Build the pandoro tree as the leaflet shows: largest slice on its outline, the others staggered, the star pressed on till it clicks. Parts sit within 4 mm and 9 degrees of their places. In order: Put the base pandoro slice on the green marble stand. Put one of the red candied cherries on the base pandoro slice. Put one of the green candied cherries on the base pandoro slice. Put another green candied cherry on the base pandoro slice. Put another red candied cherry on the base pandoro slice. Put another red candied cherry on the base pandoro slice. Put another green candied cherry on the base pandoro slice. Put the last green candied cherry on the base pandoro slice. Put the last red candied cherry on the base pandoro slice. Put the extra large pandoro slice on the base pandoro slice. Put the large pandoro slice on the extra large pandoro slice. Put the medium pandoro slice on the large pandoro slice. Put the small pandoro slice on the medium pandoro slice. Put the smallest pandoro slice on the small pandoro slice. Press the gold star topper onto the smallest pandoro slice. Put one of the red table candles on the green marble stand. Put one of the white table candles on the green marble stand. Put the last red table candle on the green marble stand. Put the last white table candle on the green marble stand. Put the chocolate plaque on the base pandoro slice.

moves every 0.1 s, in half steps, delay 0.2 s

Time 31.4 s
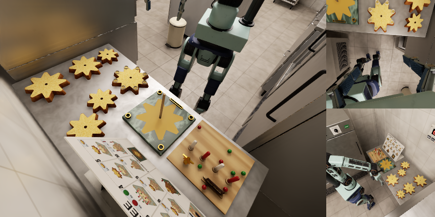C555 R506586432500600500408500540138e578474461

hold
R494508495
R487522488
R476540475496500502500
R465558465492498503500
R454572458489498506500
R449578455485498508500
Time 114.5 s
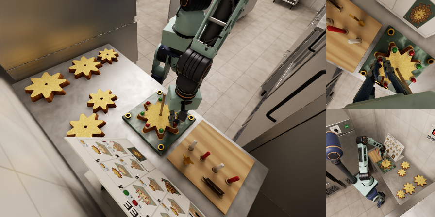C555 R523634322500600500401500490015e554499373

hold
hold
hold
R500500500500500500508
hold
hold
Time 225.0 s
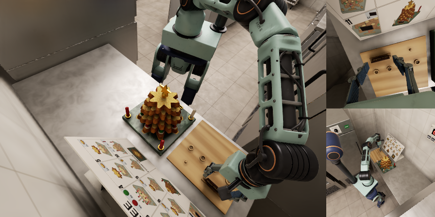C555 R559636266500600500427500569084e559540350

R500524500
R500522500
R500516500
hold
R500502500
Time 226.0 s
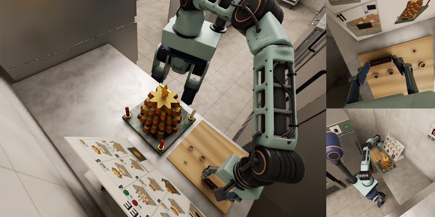C555 R559642266500600500427500569072e560543349

hold
R500480500
R502460504
R502444521
R503442541
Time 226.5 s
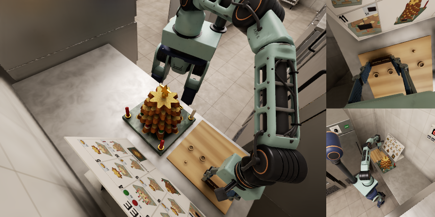C555 R559638266500600499427500569069e560540350

R507448569
R509466593e535406559
R511480606503500500500e534414567
R510492610
R509500609
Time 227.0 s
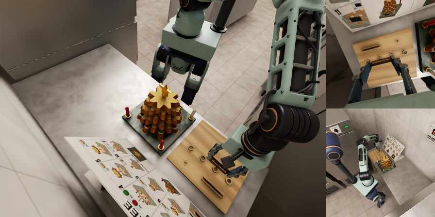C555 R561627286500600499427501569069e567515364

R509502609
R509504611
R505504610
R496504611
R486504610
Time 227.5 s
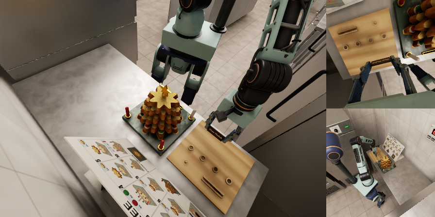C555 R562627313500600499427501569069e569501378

R473504606
R457504597
R437504580e467472530
R416504564
R408504546
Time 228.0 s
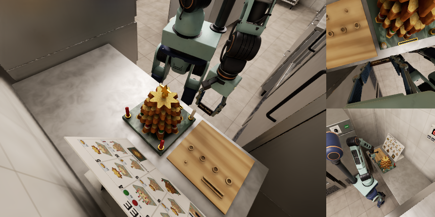C555 R553628344500600499427501569069e562486395

R405508535
R419516526
R438524517
R465528511
R483524506
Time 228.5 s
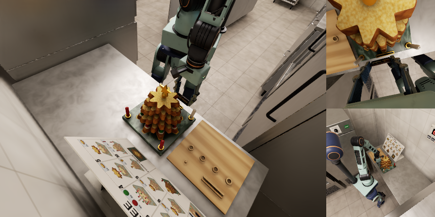C555 R531631353500600500427500569069e550485392

R496514502
hold
hold
hold
hold
hold
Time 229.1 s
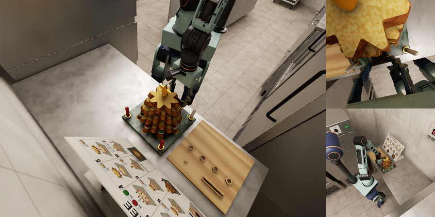C555 R529635354500600500427500569069e548487389

hold
R500502500499500501500
R500506503
R500508506499500501500
R499508504
R500508500
R500508497
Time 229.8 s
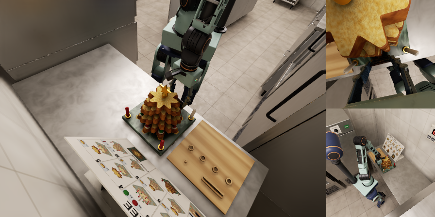C555 R529636354499600499427500569069e548487388

R499508499
R500508500
R500506500
hold
hold
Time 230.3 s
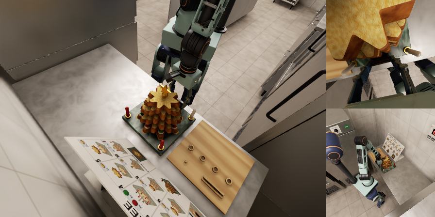C555 R528638354499600499427500569069e548488386

hold
R500500500500500500513
hold
hold
hold
hold
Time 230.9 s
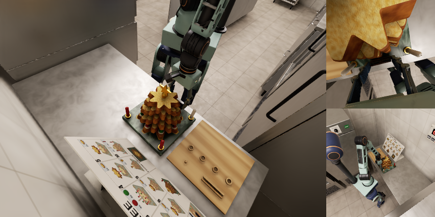C555 R528638354499600499427500569080e548488386

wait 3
R501484501
R501464501
R510446501
R523436502
R543428501
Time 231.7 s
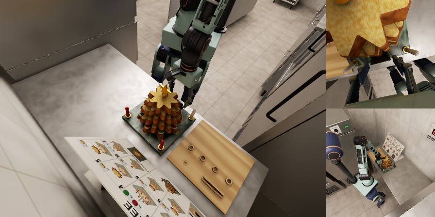C555 R529633354499600499427500569082e549484393

R554424501
R558424499
R555432502
R545444501
R537454501
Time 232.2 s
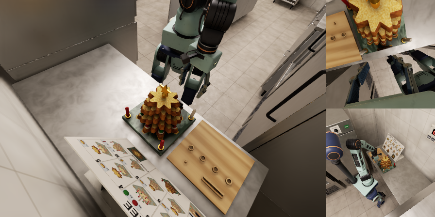C555 R540615354499600499427500569082e550478411

R527466500
R517480499
R508490500
hold
hold
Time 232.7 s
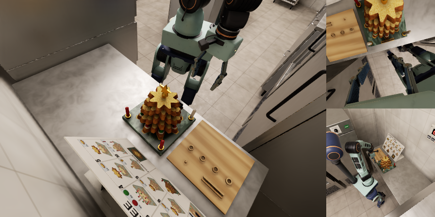C555 R549604355498600499427500569082e544475421

hold
hold
hold
hold
hold
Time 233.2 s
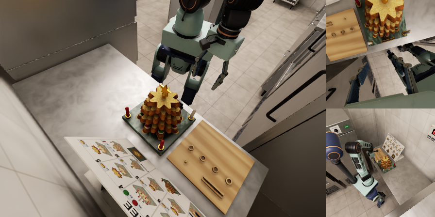C555 R549603355499600499427500569082e544475421

hold
hold
hold
hold
hold
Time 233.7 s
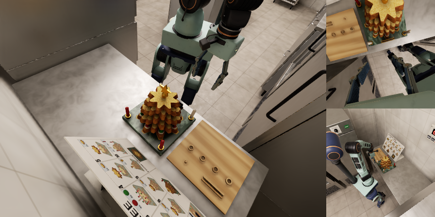C555 R549603355499600499427500569082e544475421

done
